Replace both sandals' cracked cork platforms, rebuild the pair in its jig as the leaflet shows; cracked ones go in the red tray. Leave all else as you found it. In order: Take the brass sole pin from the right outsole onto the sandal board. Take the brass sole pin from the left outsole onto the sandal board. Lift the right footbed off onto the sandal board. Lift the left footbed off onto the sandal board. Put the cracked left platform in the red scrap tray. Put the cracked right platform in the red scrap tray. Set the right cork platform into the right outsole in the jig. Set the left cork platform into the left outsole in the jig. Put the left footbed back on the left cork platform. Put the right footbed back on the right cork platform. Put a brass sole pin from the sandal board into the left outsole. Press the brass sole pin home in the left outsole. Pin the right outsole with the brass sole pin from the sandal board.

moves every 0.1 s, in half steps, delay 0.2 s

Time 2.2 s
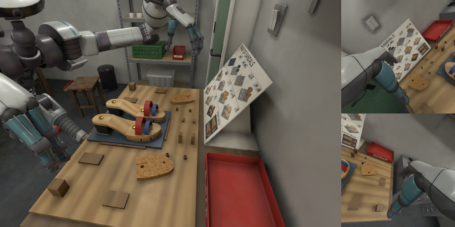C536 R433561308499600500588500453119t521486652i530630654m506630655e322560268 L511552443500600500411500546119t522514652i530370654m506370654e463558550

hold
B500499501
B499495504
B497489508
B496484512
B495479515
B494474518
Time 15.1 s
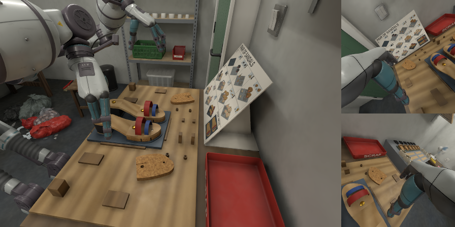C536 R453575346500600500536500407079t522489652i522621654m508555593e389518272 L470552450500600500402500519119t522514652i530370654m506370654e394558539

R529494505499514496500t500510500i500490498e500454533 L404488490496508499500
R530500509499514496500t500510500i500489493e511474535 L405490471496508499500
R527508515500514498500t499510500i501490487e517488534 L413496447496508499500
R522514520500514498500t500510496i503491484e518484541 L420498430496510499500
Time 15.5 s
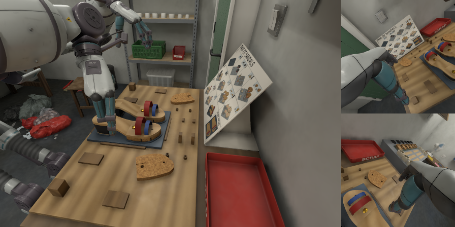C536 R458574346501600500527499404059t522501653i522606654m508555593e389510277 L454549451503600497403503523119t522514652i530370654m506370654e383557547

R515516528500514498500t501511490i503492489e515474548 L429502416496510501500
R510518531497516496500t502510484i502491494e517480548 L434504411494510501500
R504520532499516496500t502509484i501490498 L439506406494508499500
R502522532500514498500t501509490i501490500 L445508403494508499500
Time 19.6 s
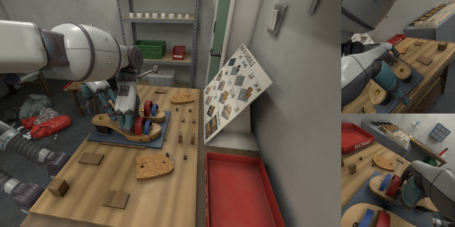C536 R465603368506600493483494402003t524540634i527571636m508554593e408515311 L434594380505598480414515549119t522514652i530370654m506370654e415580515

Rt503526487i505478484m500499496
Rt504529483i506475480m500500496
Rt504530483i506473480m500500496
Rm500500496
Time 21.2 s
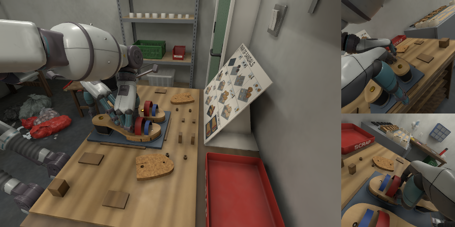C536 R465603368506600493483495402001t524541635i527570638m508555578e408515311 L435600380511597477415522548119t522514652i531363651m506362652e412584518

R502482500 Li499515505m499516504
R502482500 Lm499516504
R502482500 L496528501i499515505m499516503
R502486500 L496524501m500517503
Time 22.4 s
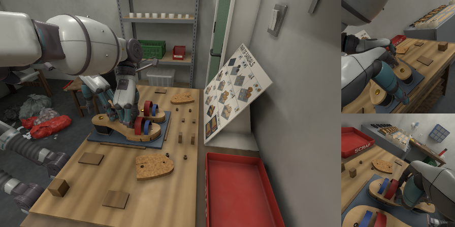C536 R465598368506600493483495402001t524541635i527570638m508555578e406513311 L434593380507598479414516549110t522514652i530383657m506384656e415580515

hold
Li500496499m500496499
R498490500500498500500t504526483i505476481 Li500498499
R496476499500494500500t504523486i504479484m500501499
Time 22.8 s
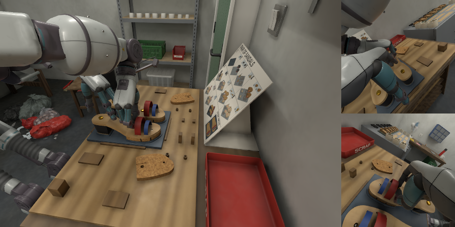C536 R466598368506600493483495402001t524541635i527570638m508555578e406513311 L434592380506598480414515549119t522514652i530372654m506371655e415579515

R496458499500486500500t503519489i503482488e482468489
R497448496502476502500t503516491i503485490e476462482
R506446491502464502500t503514492i502487491
R519450482502452502500t502513493i501488492m500500501
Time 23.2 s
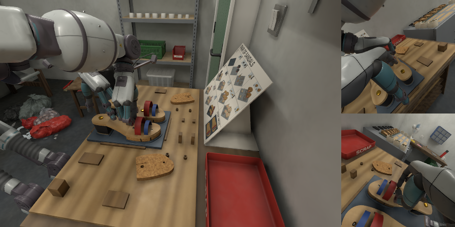C536 R465593368507600494487495401001t524541635i528570638m508556578e405510310 L435592380505598480414515549119t522514652i530375655m506370654e415579515

R534464473500446502500 L509492506502496500500
R543480468500444502500t501512494i501489493e473492444 L522478518506490501500
R548500464500442502500t501511494e475500442 L537466534509482502500
R550512464502440502500e476510437 L549460546511478504500
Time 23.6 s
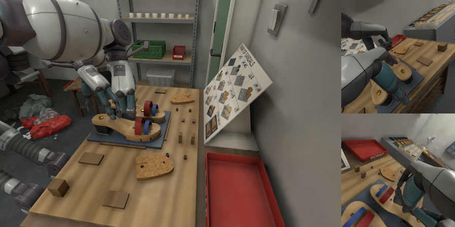C536 R468583365507600497518496402002t525541634i527570637m508556578e399504302 L435592380506598480414515548119t522514652i530375655m506370654e415579515

R552522462502440502500i502490494e479522433 L561464556513476506500e500458510
R552530462500442502500t501511495e481532432 L569468564513474506500
R552536462500442502500e481536434 L571476566513474506500
R550540464500442502500e482540438 L569488564513474506500
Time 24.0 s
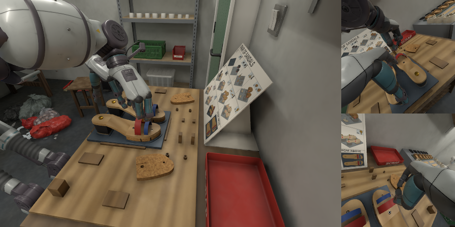C536 R478585358505600499556497417002t525541634i527570637m508556578e395506290 L444584389505599488407509537119t522514652i530375655m506370654e416572516

R549540466502442502500t501510495e480540439 L561498556511476506500
R547544467502442502500e483546442 L549506546509480506500
R545544469500442500500e484548446 L532506529507488503500
R540546472500444500500e488546456 L515506513
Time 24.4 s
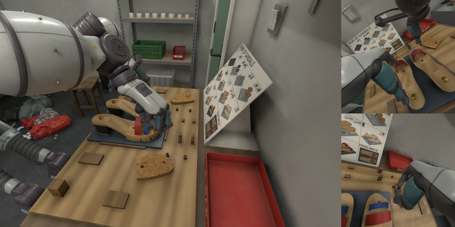C536 R488592351502600500584498446002t524541634i527570637m508556578e391513279 L458581402502600496402502520119t522514652i530375655m506370654e415568518

R532542476500452500500
R525538481502460500500
R516528489502472500500
hold
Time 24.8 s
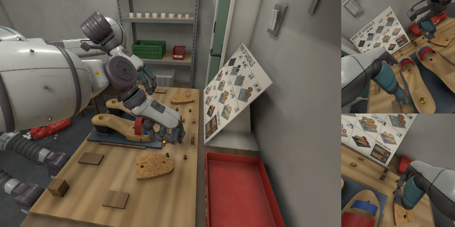C536 R496600345501600499598499481002t524541634i527570637m508556578e389521270 L462582406500600499401500515119t522514652i530375655m506370654e414567518

hold
hold
hold
hold
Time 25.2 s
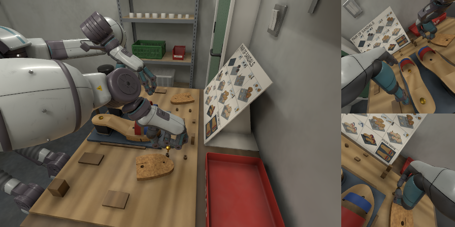C536 R498604344501600500600499493002t524541634i527570637m508556578e389525268 L462582406501600499401501515119t522514652i530375655m506370654e414567518

hold
Li499495498m500512500
R500500500 Li496495498m500541491
Li494496498m502565465
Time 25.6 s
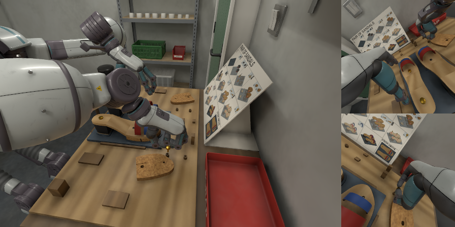C536 R498604344501600500600499493002t524541634i527570637m508556578e389525267 L462582406501600499401501515119t522514652i529375655m506371654e414567518

Li494496498m503556445
Lm505529456
Lm502508480
Lm500503491
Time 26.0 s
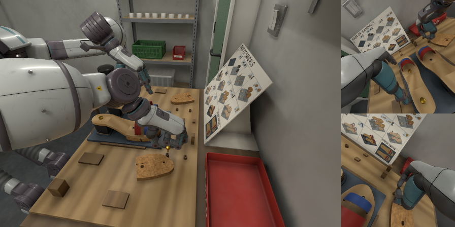C536 R498604344501600500600499493002t524541634i527570637m508556578e389525267 L462582406501600499401501515086t522514652i523373654m509441609e414567518

Lm500501494
hold
hold
hold
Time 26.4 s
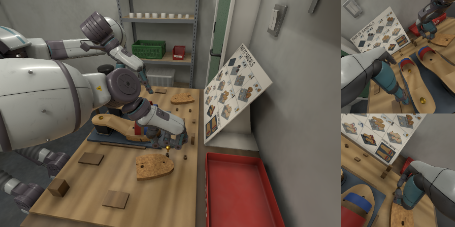C536 R498604344501600500600499493002t524541634i527570637m508556578e389525267 L462582406501600499401501515084t522514652i522373654m509446594e414567518

Lt500494501i500502500
R500502500 Lt500491501i500505501
R500504500 Lt500489501i499507501
R500506498500498502500 Lt500490500i499506499
R500506498 Lt499495500i499505498
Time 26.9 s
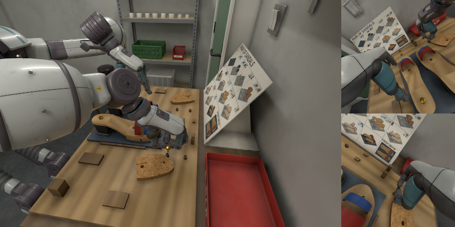C536 R498604344501600500600499493002t524541634i527570637m508556578e389525267 L462582406501600499401501515072t522506653i522381656m509446593e414567518

R500506498 Lt500495500i500504498
R498506500 Lt500495500i500496499
R498506500 Lt500489501i500502501m500500498
R500508500 Lt500498500i500502500m500500499
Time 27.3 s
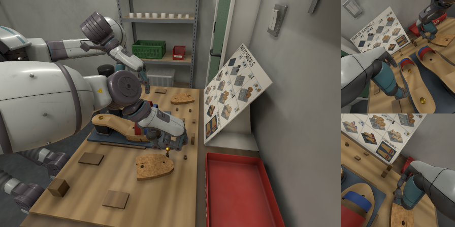C536 R498605344500600500600500494002t524541634i527570637m508556578e389526267 L462582406501600499401501515061t521498653i521388655m509446593e414567518

R500508500 Lt500498500i500506500
R500510500 Lt500494500i501509500m500500497
R500510500 Lt500502500i500499500m500500501
R500510500 Li500497500
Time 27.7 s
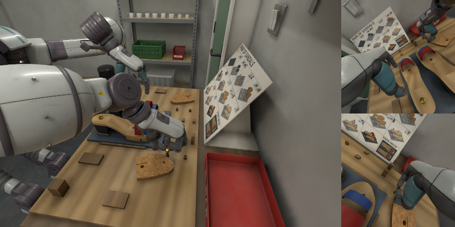C536 R498607344500600500600500494002t524541634i527570637m508556578e389527267 L462582406501600499401501515053t521492653i521391655m509446592e414567518

hold
R500502500
hold
hold
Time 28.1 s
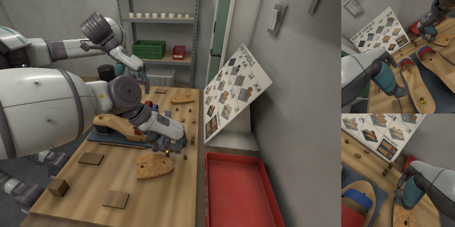C536 R498608344500600500600500494002t524541634i527570637m508556578e389528267 L462582406501600499401501515056t521494653i521390655m509446593e414567518

Rt500506497i501494497 Lt500498500i500502500
Rt500501500i500499500 Lt500494500i500505500
Rt500499500i500501500 Lt500492497i500508496
Lt501490490i501510490
Rt500498500i500502500 Lt502490483i502510485
Rt500497500i499506499m500499506 Lt502492483i502509485
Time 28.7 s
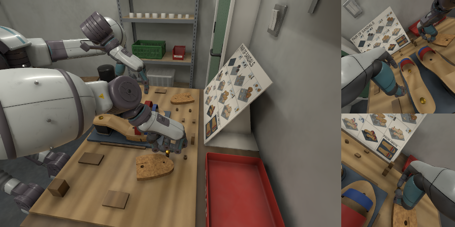C536 R498608344500600500600500494002t524541634i527570637m508556578e389528267 L462582406501600499401501515048t522489653i522396654m509446593e414567518

Rt500494499i499508498m500498509 Lt501493490i502508491
Rt500496499m500498509 Lt501492496i502509496
Rt500499499m500500507 Lt500496499i500502499
Rt500502500m500500505 Lt500496500i500503500
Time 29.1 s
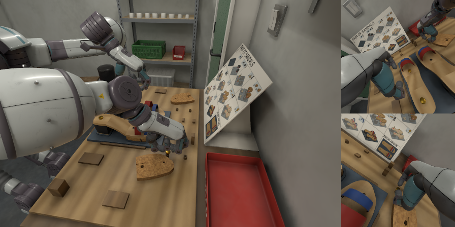C536 R498608344500600500600500494008t524537634i526576636m508555584e389528267 L462582406501600499401501515028t524476634i524409636m509446593e414567518

Lt500497500i500501500
Ri500499500m500500502 Lt501501499i501505499m500500499
Lt500501500i500501500m500500501
Lt500498500i500501500m500500501
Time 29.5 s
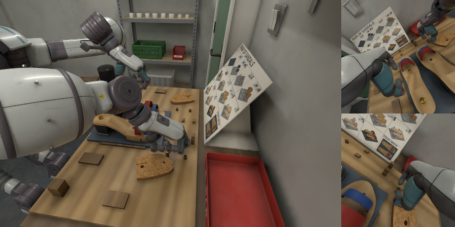C536 R498608344500600500600500494009t524537633i526579635m508554592e389528267 L462582406501600499401501515020t524470634i525414635m509446593e414567518

Lt500498500i500502500m500500499
Lt500499500i500501500m500500499
Lt500499500
R500498500 Lt500498500i500499500m500500501
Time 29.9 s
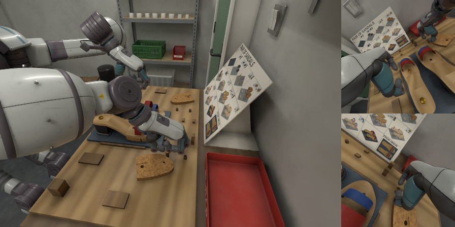C536 R498608344500600500600500494009t524537633i526579635m508554592e389528267 L462582406501600499401501515017t524469633i526417635m509446592e414567518

R496492501
R486484503e491486496
R469474506500498500500e482476489
R447466510500496500500e472474479
R427460512500494500500e462472471
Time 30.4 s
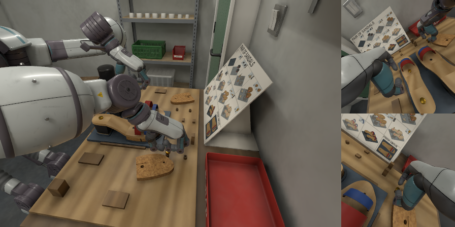C536 R497607344500600500600500494009t524537633i526579635m508554592e388527267 L462583406501600499401501515016t524468633i526416635m509446593e414567518

R409458513500492500500e452472462
R397458515500490500500e448472461
R392458518500490502500e449490457
R390456519500490502500e451504454
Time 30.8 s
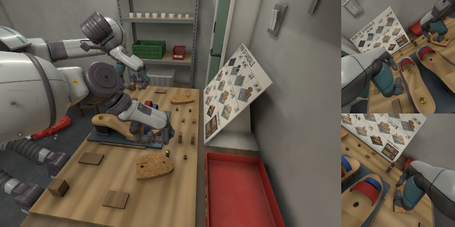C536 R483599346501600500600499497009t524537633i526579635m508554592e381521261 L462582406500600499401501515016t524468633i526416635m509446593e414567518

R390458519500492502500e453506458
R394456518500492502500e460518461
R395458518500492502500e463514468
R405464516500490502500e466512472
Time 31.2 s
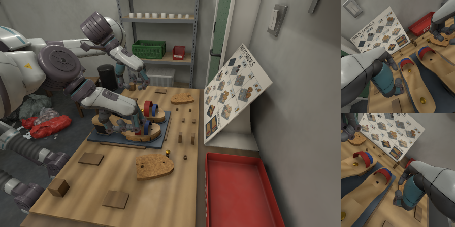C536 R462591350502600500600498504009t524537633i526579635m508554592e371520252 L462582406501600499401501515016t524468633i526416635m509446593e414567518

R421468513500492502500e475518476
R443480511e487518484
R472492505499498504500e499510496
hold
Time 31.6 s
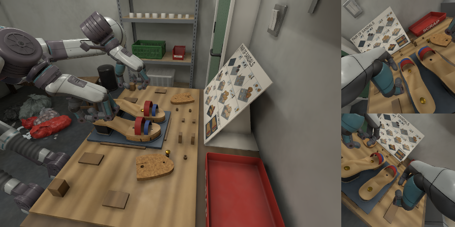C536 R443583353502600501600497509009t524537633i526579635m508554592e364523246 L462582406501600499401501515016t524468633i526416635m509446593e414567518

R500500500
hold
hold
hold
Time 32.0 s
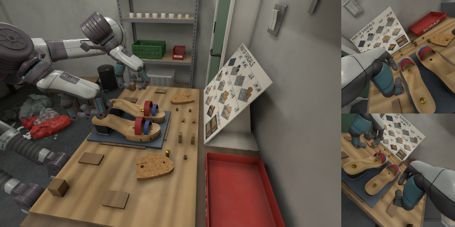C536 R439582354501600500599499510009t524537633i526579635m508554592e364525245 L462582406501600499401501515016t524468633i526416635m509446593e414567518

Rt500500501i500501502m500500501
Rt500494508i499511511m500501510 L500500500
Rt500477519i498528519m498513538
Rt502458518i502540515m497548556
Rt499461510i505532506m498564547
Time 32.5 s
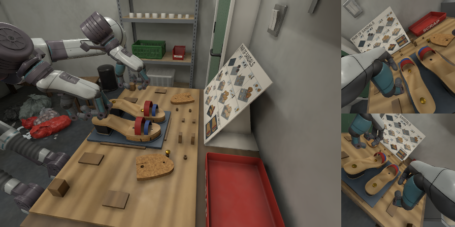C536 R439581354501600500599499510017t524533639i525587644m508554600e363525245 L462582406501600499401501515016t524468633i526416635m509446593e414567518

Rt497475500i505521498m500553520
Rt497488497i503509498m500532502
Rm500516499
Rt499497499m500508500
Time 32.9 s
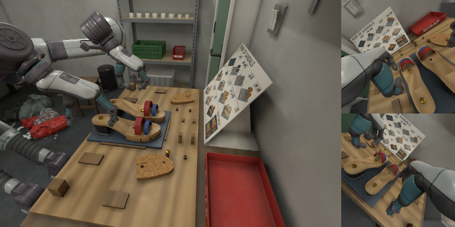C536 R439582354501600500599499510113t523490653i529627654m506619655e363525245 L462582406501600499401501515016t524468633i526416635m509446593e414567518

R496500503 L500500500500498500500t500499500i500501500
R482502514504498497500 L507496503500486500500t500495500i501505500
R466506527505496495500 L514492508500474500500
R458514547507494495500 L520488508498462500500i500503500
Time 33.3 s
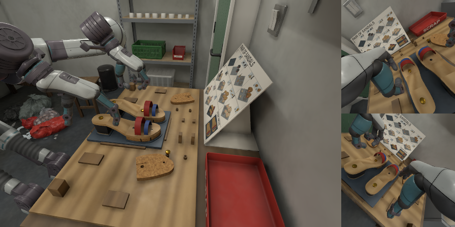C536 R438581354501600500599499510119t521486652i530630653m506630654e363525245 L462582406501600499401501514015t525467633i526417635m509446593e414567518

R464518566509494494500e528498519 L526486507498454498500t500502500e523474471
R478520588511494494500e550496537 L529488505500448498500t500499499i500503499m500500498e525446469
R494522599511492492500e567500551 L531490500500446498500t499500500i500501500m500500499e526428465
R506524605511492492500e577510561 L527496493500444498500t500500499i500501500e526428456
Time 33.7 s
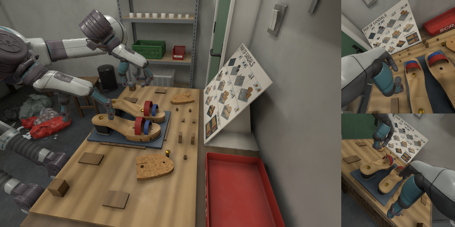C536 R431584365505600506599494514119t521486652i530630653m506630654e366526246 L466580408501600498401501486010t524464633i526421635m509446593e418565514

R515526601511492492500e577516563 L526502485499444496500t500497499i500503499m500500498e529432450
R521526588511494494500e566520557 L518508478499444496500t500499500i500499500m500500501e527430440
R522528571509494494500e554524547 L509514474500444498500e523414437
R521526547 L501520471500444498500e518400432
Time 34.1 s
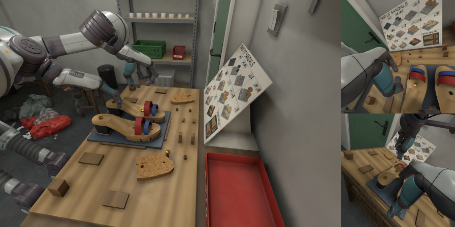C536 R433589386510599513598488518119t521486652i530630653m506630654e380526258 L472580406504600497414502450007t524462632i527424634m509446591e423551506

R517524527504496497500 L495522474502444498500e513402430
R510514510 L490526478502444498500e509412431
L486528480502444498500e509426427
L484528483502444498500e507440431
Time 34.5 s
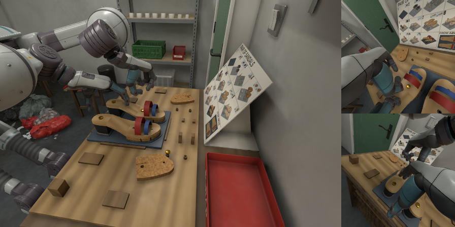C536 R437594395511598516597486521119t521486652i530630653m506630654e389530266 L472584401506600499440503420008t524462633i526421635m509446593e427534493

L485530485502448498500e508458435
L490534488500456498500e506472448
L494536489500466500500e504474455
R502500500 L497536494500478500500e500474465
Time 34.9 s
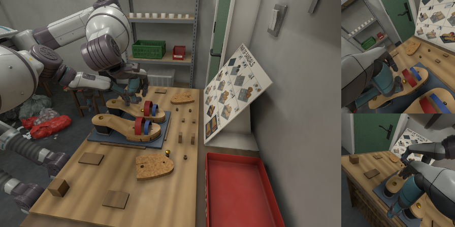C536 R437594395511598517597485521119t521486652i530630653m506630654e389531266 L469590398508600502473504404008t524462633i526421635m509446593e428521479

L499532496500490500500e498476470
L500520498500496500500e497484486
hold
L500500500
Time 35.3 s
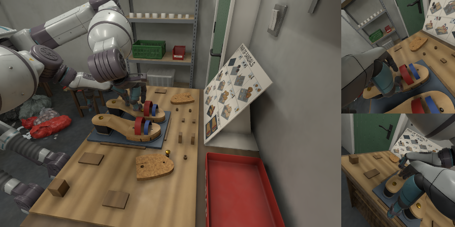C536 R437594395511598517597485521119t521486652i530630653m506630654e389531266 L468597397508600503487504401008t524462633i526421635m509446593e429516472

hold
hold
hold
hold
hold
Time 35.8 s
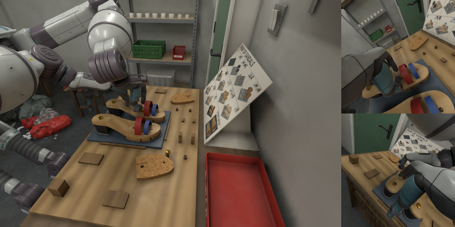C536 R437594395511598517597485521119t521486652i530630653m506630654e389531266 L468597397508600503487504401008t524462633i526421635m509446593e428515471

R500502502 L502510500502500500500e500496492
L504520499e499490486
R502504502502502502500 L504524499502500500500e499488482
R502504500 L502520500502500500500e499490484
L502518500e500494488
L504512499
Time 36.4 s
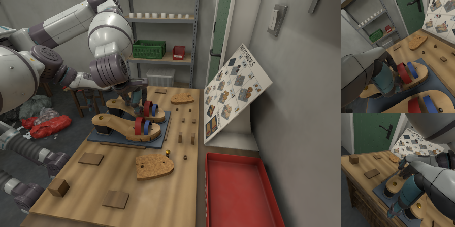C536 R437595395511598517597485520119t521486652i530630653m506630654e389531266 L469600397508600504487505401008t524462633i526421635m509446593e428514469

R500500502
hold
Lt500500501
hold
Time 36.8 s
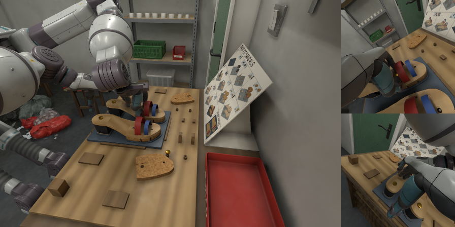C536 R437595395511598518597486520119t521486652i530630653m506630654e389532266 L469603396508600505487506401008t524462633i526421635m509446593e428513467

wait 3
Lt500501501
Lt500499500i500501500
L500500502t500496500i500504500
L500498502i500504501
L500496502t500496500i500504500
Lt500502500i501505500
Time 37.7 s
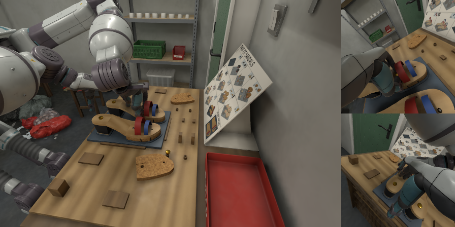C536 R437595395511598518597486520119t521486652i530630653m506630654e390532266 L469603397508600505487506401004t524460633i526424635m509446593e428513467

Li501505500
Li500505500
Lt500499500i499500500
Lt501491497i501506496m500500498
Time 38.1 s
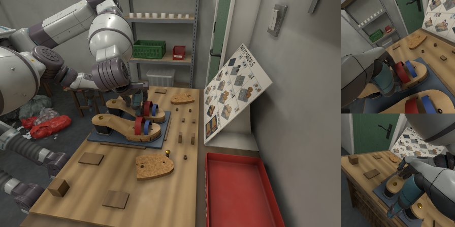C536 R437595395511598518597486520119t521486652i530630653m506630654e390532266 L469602397508600505487506401003t524460633i527429636m509446593e428513467

Lt502482492i503515491m500501496
Lt504473485i506524484
Lt504471483i506526481m500500496
Li506527481m500500496
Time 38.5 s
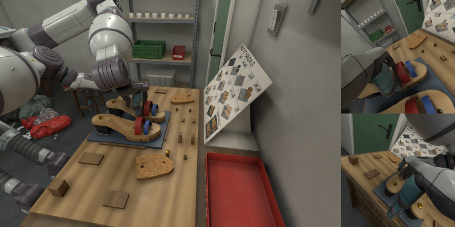C536 R437595395511598518597486520119t521486652i530630653m506630654e390532266 L469602397508600505487506401001t524459633i527429636m509446590e428513468

Lt504471482m500500496
R500504500 Lm500500496
R500518500 Li506527480m500500496
R502532500
